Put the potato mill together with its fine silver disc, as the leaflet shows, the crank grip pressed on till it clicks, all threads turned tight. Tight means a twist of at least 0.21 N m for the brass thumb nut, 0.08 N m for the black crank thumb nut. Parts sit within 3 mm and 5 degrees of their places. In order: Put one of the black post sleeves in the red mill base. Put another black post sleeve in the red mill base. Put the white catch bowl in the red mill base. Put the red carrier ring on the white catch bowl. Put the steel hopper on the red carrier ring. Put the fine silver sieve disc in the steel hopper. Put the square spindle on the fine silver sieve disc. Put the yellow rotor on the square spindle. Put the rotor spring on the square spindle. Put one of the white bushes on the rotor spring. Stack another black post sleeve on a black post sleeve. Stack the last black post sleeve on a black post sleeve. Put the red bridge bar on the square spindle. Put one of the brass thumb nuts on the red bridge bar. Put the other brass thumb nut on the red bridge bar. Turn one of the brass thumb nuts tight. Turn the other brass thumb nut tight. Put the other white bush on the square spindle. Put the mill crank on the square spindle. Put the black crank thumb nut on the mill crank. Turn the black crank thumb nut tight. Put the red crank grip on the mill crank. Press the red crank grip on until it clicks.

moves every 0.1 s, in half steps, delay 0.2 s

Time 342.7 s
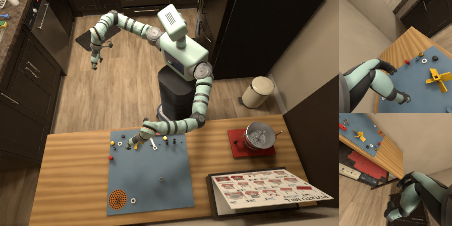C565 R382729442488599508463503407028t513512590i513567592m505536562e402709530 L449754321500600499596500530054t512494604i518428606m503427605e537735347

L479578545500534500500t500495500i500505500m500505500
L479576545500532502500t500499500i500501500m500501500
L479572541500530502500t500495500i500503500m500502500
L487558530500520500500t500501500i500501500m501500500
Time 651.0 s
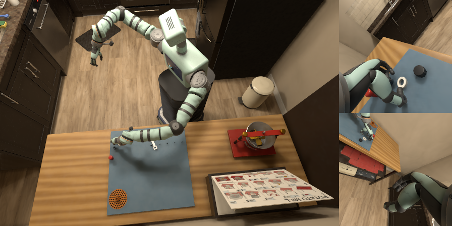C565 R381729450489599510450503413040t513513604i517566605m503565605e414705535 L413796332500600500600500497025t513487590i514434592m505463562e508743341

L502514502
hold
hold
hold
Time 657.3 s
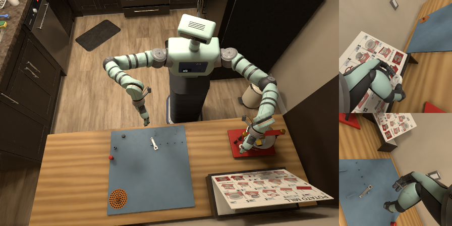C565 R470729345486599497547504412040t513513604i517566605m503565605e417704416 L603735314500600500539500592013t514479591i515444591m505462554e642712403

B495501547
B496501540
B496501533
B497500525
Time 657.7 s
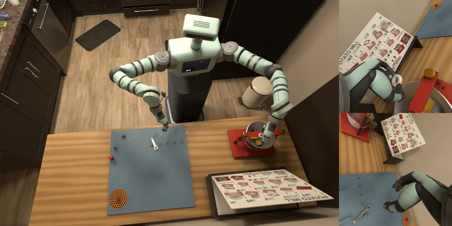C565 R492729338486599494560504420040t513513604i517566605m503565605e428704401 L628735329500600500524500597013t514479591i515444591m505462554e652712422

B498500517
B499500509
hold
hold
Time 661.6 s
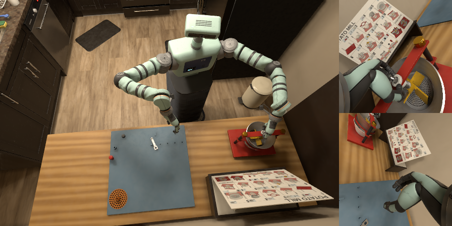C565 R501729337487599493566504425040t513513604i517566605m503565605e432704396 L636753335500600500519500598014t514480591i514443592m505462554e656720429

Lt500503500i500497500
Lt499506500i499493500m500501503
Lm500500505
Lm500501506
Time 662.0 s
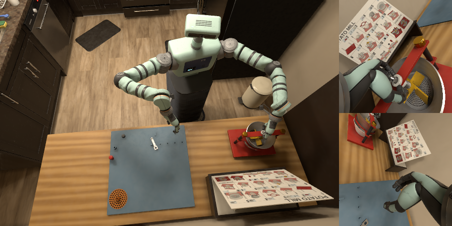C565 R501729337487599493566504425040t513513604i517566605m503565605e432704396 L636753335500600500519500598022t514485591i514437592m505463556e656720429

hold
L500490502m500500503
L500480502
L500466504
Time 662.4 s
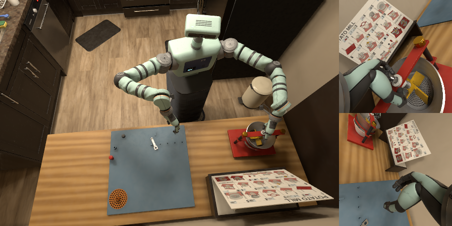C565 R502729337487599493566504425040t513513604i517566605m503565605e432704396 L636752335500600500519500598025t513487591i514435592m505464561e656720429

L500450504
L500448502
L498454502
L498468502
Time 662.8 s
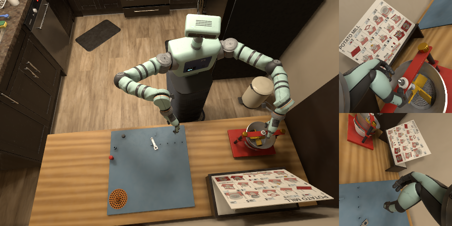C565 R502729337487599493566503425040t513513604i517566605m503565605e432704396 L636743335500600500519500598026t513487591i514435592m505463562e655716428

hold
hold
hold
B500500498
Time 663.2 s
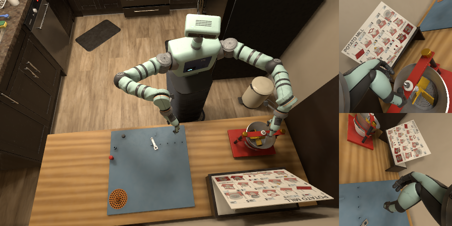C565 R501729337487599493566504425040t513513604i517566605m503565605e432704396 L636740335500600500519500598026t513487591i514435592m505463562e654714428

B500500491
L500496504 B500500480
B500500469
B500500459
B501500451
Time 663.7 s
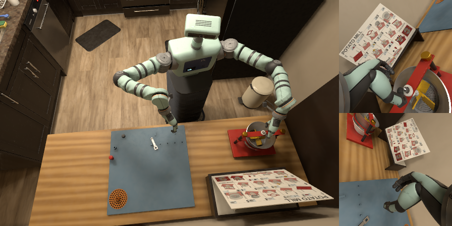C565 R496729338487599494562504422040t513513604i517566605m503565605e428704402 L630740331500600500523500597026t513487591i514435592m505463562e651714421

B501500443
B501501436
B500501430
L502496504498500500500 B500500426
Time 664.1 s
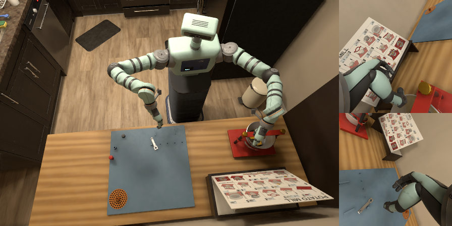C565 R474729346486599496549504413040t513513604i517566605m503565605e416704422 L605740318500600500538500592026t513487591i514435592m505463562e640714402

B501500423
B501500421
B501500422
B501500424
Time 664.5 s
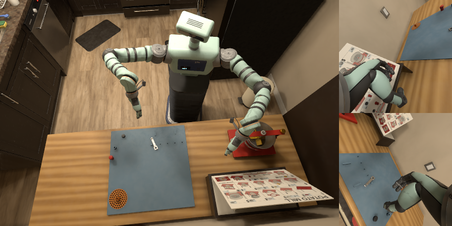C565 R442729367485599500525503403040t513513604i517566605m503565605e406704452 L561740306500600500561500579026t513487591i514435592m505463562e619714380

B500501428
B500501431
L504496504 B501500437
B501500444
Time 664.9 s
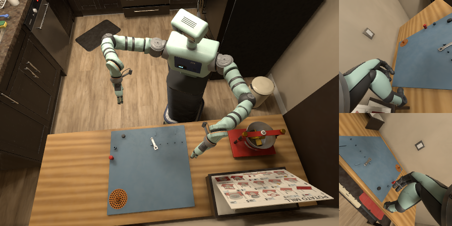C565 R421730388486599503505504400040t513513604i517566605m503565605e404704481 L526740304500600500575500566026t513487591i514435592m505463562e595714364

B500500453
B500500462
B500500472
B500500482
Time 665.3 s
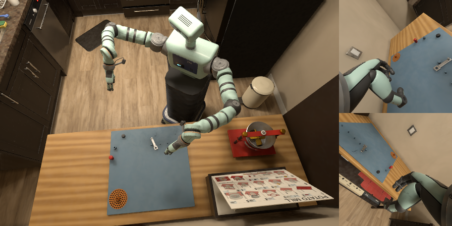C565 R408730408486599505489503401040t513513604i517566605m503565605e406704501 L498740308500600500585500553026t513487591i514435592m505463562e577714356

B500500492
hold
hold
hold
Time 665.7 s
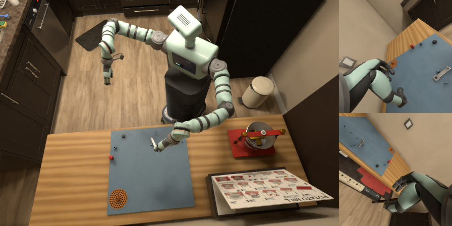C565 R405729414486599506484503401040t513513604i517566605m503565605e407704505 L490740310500600500587500549026t513487591i514435592m505463562e573714355

hold
hold
L494520514t501495500i501505500
L481548524500502500500
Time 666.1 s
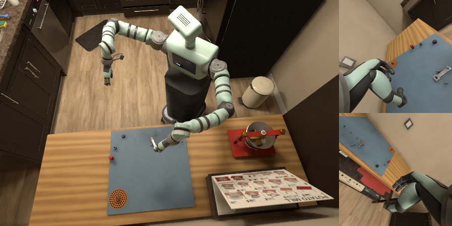C565 R405729414486599506484504401040t513513604i517566605m503565605e407704505 L490740310500600500587500549026t513487591i514435592m505463562e573714355

L473570531i500505500
L467584539500504500500
L465590543500504500500
L465590543500504500500t500501500
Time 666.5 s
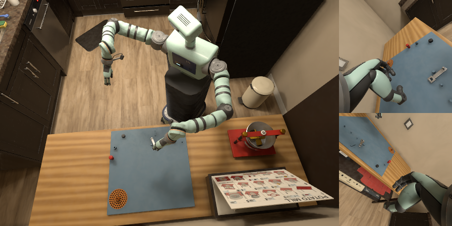C565 R405729414486599506484504401040t513513604i517566605m503565605e406704505 L484755316500600500588500547018t514482591i514440592m505463562e573721354

L465590543t500500499i501503499m500500499
L465590543500504502500t500499500i500500499m500500501
L465590541i500499500
L467586539502504500500t500499500
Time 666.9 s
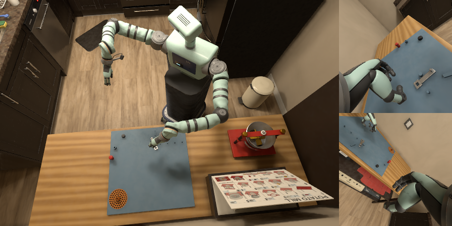C565 R405729414486599506484503401040t513513604i517566605m503565605e407704505 L476775325500600500589500545017t514482591i514442591m505463562e569732355

L477570529
L488550518
L496524510
hold
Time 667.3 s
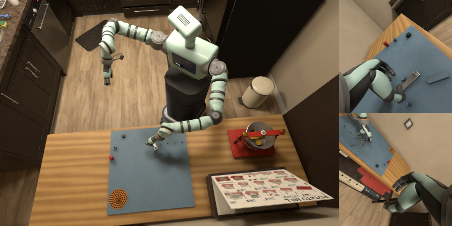C565 R405729414486599506484504401040t513513604i517566605m503565605e407704505 L470792332501600501590499543017t514481591i514440591m505463563e563740356

hold
hold
L506512500
L508526498498502500500e500510502
L508530498
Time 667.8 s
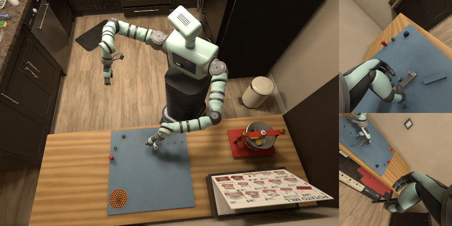C565 R405729414486599506484503401040t513513604i517566605m503565605e407704505 L470793332500600500590500543017t514481591i514440591m505463563e563742357

L506526500
L504520502
Li500500502
Li500501503
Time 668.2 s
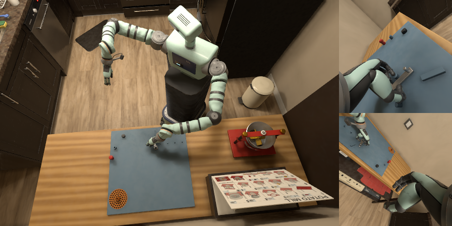C565 R405729414486599506484503401040t513513604i517566605m503565605e406704505 L470797332499600499591501542016t514481591i514441588m505463563e564743357

hold
hold
Li499499505
L506506502i499498505
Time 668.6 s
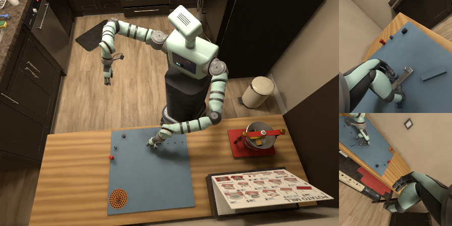C565 R405730414486599506484503401040t513513604i517566605m503565605e406705505 L470798331499600499591501542015t514481591i515442588m505463563e563743357

L506500502
L506502502i499496506
hold
Li499495505
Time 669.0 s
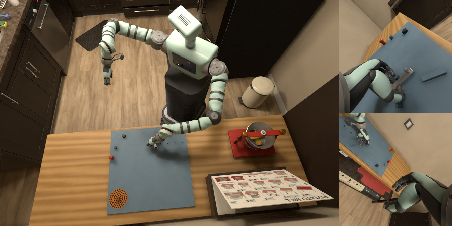C565 R405730414486599506484503401040t513513604i517566605m503565605e406705505 L470797332499600499591501542016t514481591i514442590m505463563e564743357

L504506500i499494504
hold
hold
L504506500i498494503
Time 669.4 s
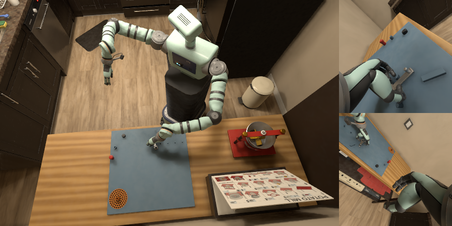C565 R405729414486599506484503401040t513513604i517566605m503565605e406704505 L471796332499600499591501542016t514481591i514442592m505463563e564743357

L504502500
L504500500
Li499494502
hold
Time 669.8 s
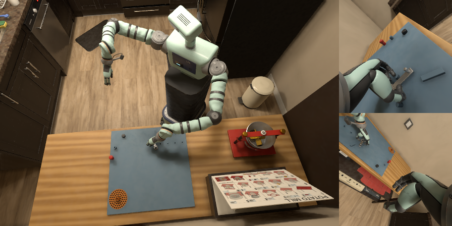C565 R405729414486599506484503401040t513513604i517566605m503565605e406705505 L471796332500600499591500542017t514481591i514439593m505463563e564742357

hold
Lt500499500i499498501
Lt501495500i501506499
Li501507499
hold
Li501506500
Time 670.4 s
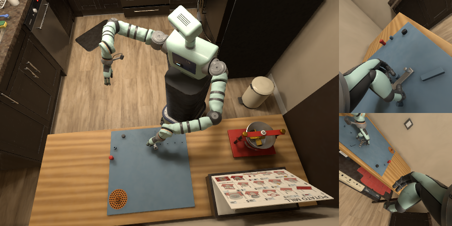C565 R405730414487599506484504401040t513513604i517566605m503565605e406704505 L471796332500600500591500542011t515477591i514444592m505463563e564742357

Lt500499500i501505500
Lt500499500i501505500
Lt500498500i501505500
Lt500497500i500505500
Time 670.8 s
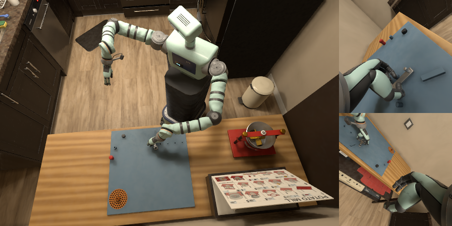C565 R405729414486599506484503401040t513513604i517566605m503565605e406704505 L471797332500600500591500542006t515475591i515449592m505463563e564742357

Lt500496500i500505500
Li500505500
Lt500496500i501505500
Lt500496500
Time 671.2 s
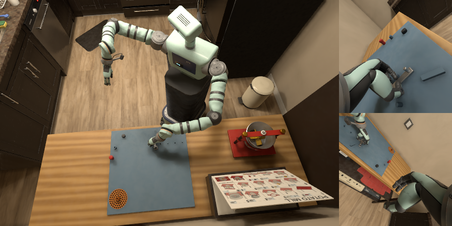C565 R405729414486599506484503401040t513513604i517566605m503565605e406704505 L471797332500600500591500542000t515472591i516455592m505463563e564742357

Lt500496500
Lt500495500
L502484502t500495500
L502466502t500497499
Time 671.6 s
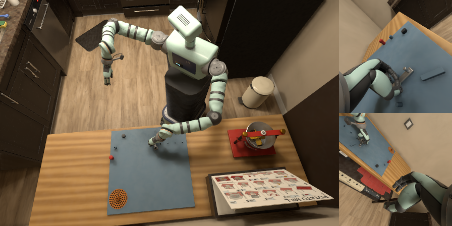C565 R405729414486599506484503401040t513513604i517566605m503565605e407704505 L471796332500600500591500542000t515467591i516457592m505463563e564742357

L500442496t500498498i500503498m500500499
L498420486500496502500t500498498m500500497
L499406480500494500500
L497400478500494500500m500500497
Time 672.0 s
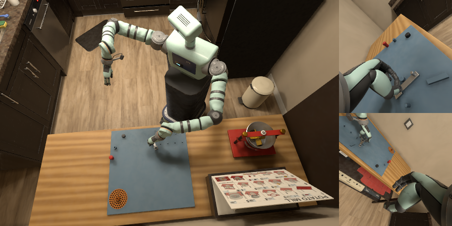C565 R405729414486599506484503401040t513513604i517566605m503565605e407704505 L470785330500600499590500543000t515467591i516458592m505463562e564737356

L497398478502494500500m500500497
L497398478500494500500
L497400478500494500500
L497400478500494500500
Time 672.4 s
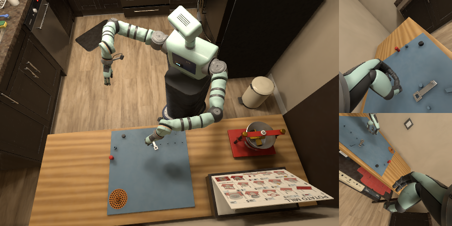C565 R405729414486599506484504401040t513513604i517566605m503565605e407704505 L469761324500600500588500548000t514467591i516458592m505463558e561726355

L497400478500494500500
L497400478498494500500t501498499i501502499
L496412482498494500500
L498430486t500499499
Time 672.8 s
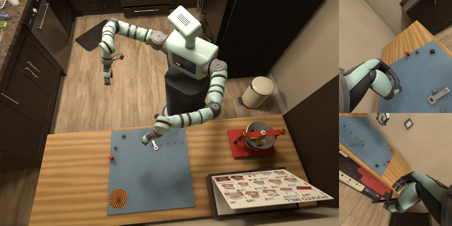C565 R405729414486599506484504401040t513513604i517566605m503565605e407704505 L468739319500600500586500552000t515467591i516458592m505463558e555715358

L500456492500498500500
L504482498
hold
L504498500
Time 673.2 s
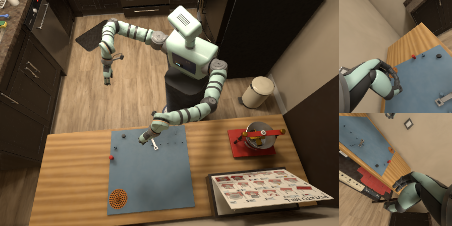C565 R405729414486599506484503401040t513513604i517566605m503565605e407704505 L467732317500600500585500553000t514467591i517458592m505463558e550710360

hold
hold
L504510506t500500499i499499499e502502498
L504532512500502500500t500507501i499492500m500500502e514512494
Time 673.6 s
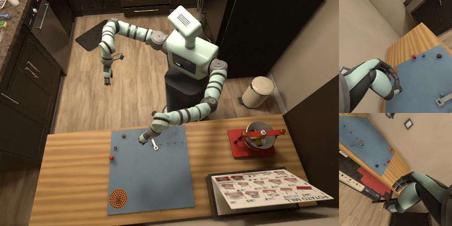C565 R405729414486599506484503401040t513513604i517566605m503565605e407704505 L467732317500600500585500553000t514467590i517458592m505463558e550710360

L506554518500504502500t499512500i498484500m500500504
L507572522500504502500t500513500i498484500m500500504
L507584524500504500500i498489500m500500503
L505588526500506500500
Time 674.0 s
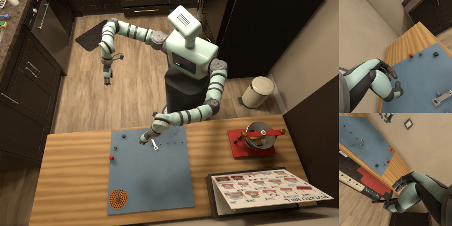C565 R405729414486599506484503401040t513513604i517566605m503565605e407704505 L468746321500600500586500551013t514479590i515443591m505463561e556715358

L505588528500506500500t500501500
L505586528502506500500
L505588528502506500500
L505588528500506500500
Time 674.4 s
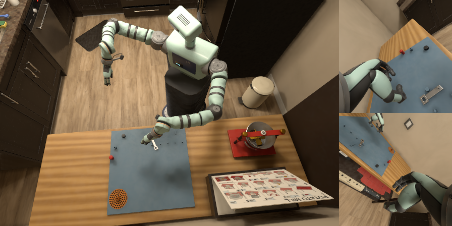C565 R405729414486599506484503401040t513513604i517566605m503565605e407704505 L468764326500600500588500547017t514481590i514440591m505463562e561725356

L507588528500506500500
L505586526
L505574524500504500500
L503556520
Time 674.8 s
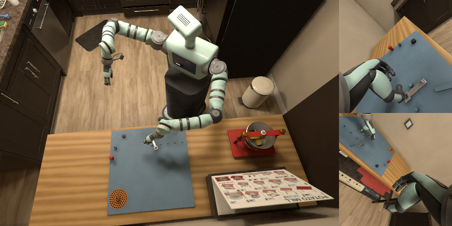C565 R405729414486599506484503401040t513513604i517566605m503565605e407704505 L469784332500600500590500544017t514481590i514440591m505463562e563736356

L504534514500502502500
hold
hold
L502500500
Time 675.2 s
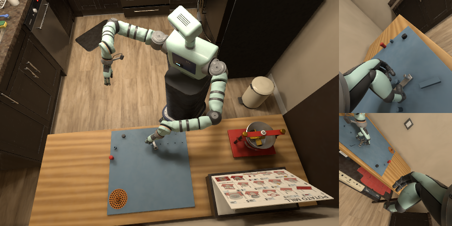C565 R405729414486599506484503401040t513513604i517566605m503565605e407704505 L469793335500600500591500542017t514481590i514440591m505463562e563741356

L502512500
L504526500
L504530500e492512504
L502526502
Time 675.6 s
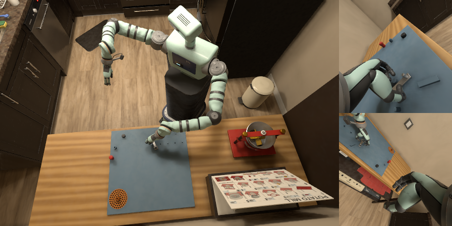C565 R405729414486599506484503401040t513513604i517566605m503565605e407704505 L469797335500600500591500542017t514481590i514440591m505463562e563743357

L502512502
hold
hold
Li500500501
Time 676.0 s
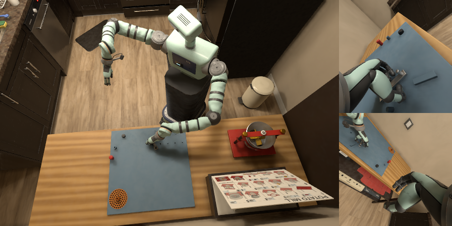C565 R405729414486599506484503401040t513513604i517566605m503565605e407704505 L469800335500600500591500542016t514481590i514440591m505463562e563744357

Lt500496500i500503500
Lt500495500i500504500
Li500505500
Li500504501
Li500504501
Lt500499500i500504501
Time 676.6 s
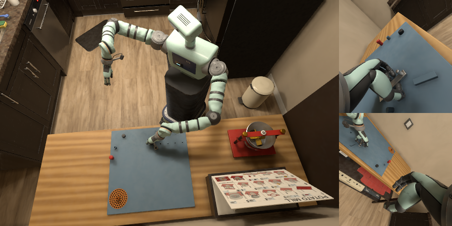C565 R405729414486599506484503401040t513513604i517566605m503565605e407704505 L469800335500600500591500542010t514477590i514444591m505463562e563744357

Lt501498500i501505500
Lt501497500i501505500
Lt501500500i500501500
Lt500499499i500501499
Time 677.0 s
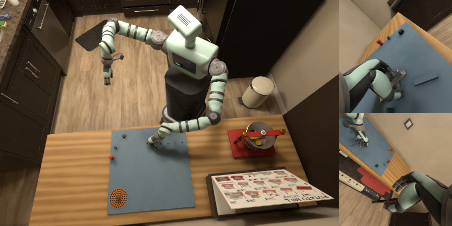C565 R405729414486599506484503401040t513513604i517566605m503565605e407704505 L469800335500600500591500542006t514475591i515449591m505463562e563744357

Lt500497498i500503498m500500497
Lt500495498i501505498
L504494500
L504478500t500494498i501505498m500500497
L502464502i501506498
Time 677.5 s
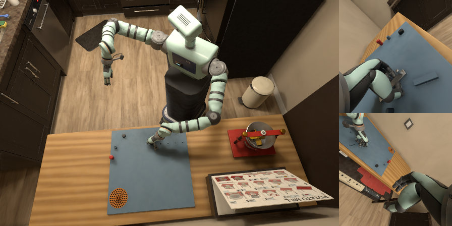C565 R405729414486599506484504401040t513513604i517566605m503565605e407704505 L469800335500600500591500542005t515474590i515450591m505463560e563744357

L502458502m500500497
L502460502t501494498m500500497
hold
L502492500
